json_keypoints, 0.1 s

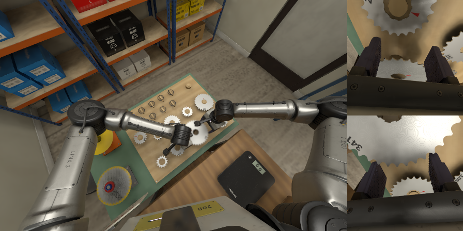R 359 -235 60, -5 15 -99, 95 33 0, 69. L 307 -83 61, 5 -15 -99, 95 32 0, 70. Base. Camera 215 -11 686, 35 -7 -93, -19 -98 0
{"right": {"points": [365.4, -252.6, 178.5, 317.0, -249.4, 60.1, 401.1, -220.4, 59.9]}, "left": {"points": [300.7, -65.3, 179.1, 349.6, -68.9, 60.6, 264.3, -98.1, 60.6]}, "base": [0.0, 0.0, 0.000]}

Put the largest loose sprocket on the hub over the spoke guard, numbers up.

{"right": {"points": [367.5, -204.0, 193.0, 319.4, -196.6, 74.7, 404.0, -171.0, 74.9]}, "left": {"points": [311.0, -18.5, 193.3, 360.1, -25.7, 75.3, 274.7, -51.6, 75.1]}, "base": [-0.1, 0.0, 0.000]}
